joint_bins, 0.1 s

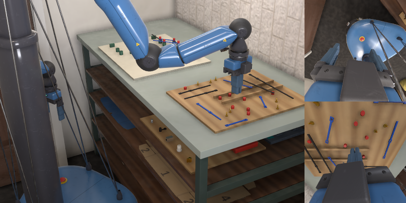R joints 53 20 93 0 -113 51, 360 -591 840, 0 0 -100, -97 25 0, 2. L joints 0 -37 99 0 -61 0, 150 216 581, 0 0 -100, 0 -100 0, 94. Torso joints 636. Base. Camera -876 -1206 1508, 69 56 -46, 62 -79 -4

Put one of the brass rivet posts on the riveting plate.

119 126 131 129 128 128 1 128 128 128 128 128 128 255 128 128 128 128
